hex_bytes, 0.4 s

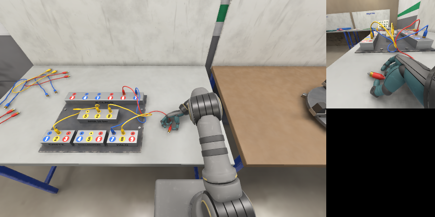R 29 651 405, -23 67 -70, -95 0 31, 19, tips 14 17 90, 14 61 91, 6 36 62. Base. Head 0 50. Camera 651, 0 77 64, 100 0 0

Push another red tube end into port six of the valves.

7FD806803800800800DE480C83B80780A7BA7FF800800800800800800800800
